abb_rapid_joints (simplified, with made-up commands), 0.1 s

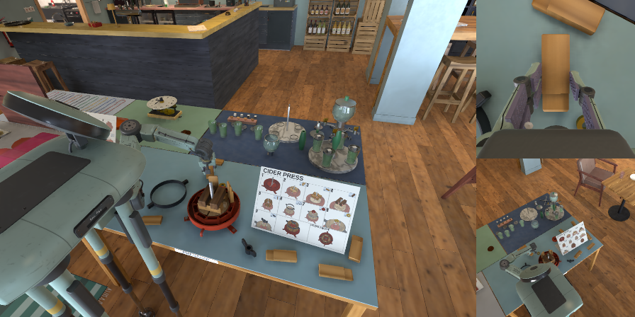R joints -36 106 90 125 -81 -90 -116, 663 -141 53, 38 17 -91, 43 -90 2, 41. Torso joints 608. Base. Camera -268 -670 952, 73 28 -62, 33 -94 -4
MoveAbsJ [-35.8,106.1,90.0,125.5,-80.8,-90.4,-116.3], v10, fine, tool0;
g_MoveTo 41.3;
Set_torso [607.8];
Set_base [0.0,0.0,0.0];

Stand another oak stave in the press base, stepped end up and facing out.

MoveAbsJ [-38.5,105.0,84.0,123.4,-89.6,-91.3,-113.8], v300, fine, tool0;
g_MoveTo 32.2;
Set_base [-0.2,-0.2,0.0];
